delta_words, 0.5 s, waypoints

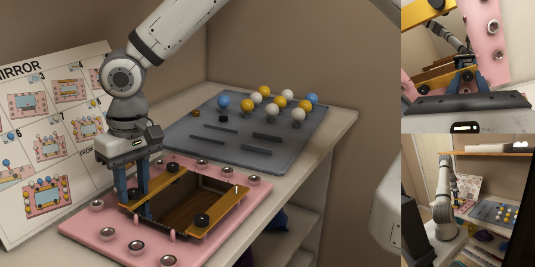R -123 416 660, 0 100 0, -74 0 -67, 34. Base. Camera 475, 0 41 91, 100 0 0

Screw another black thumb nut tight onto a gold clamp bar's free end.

R right 0 close 34 B500500500
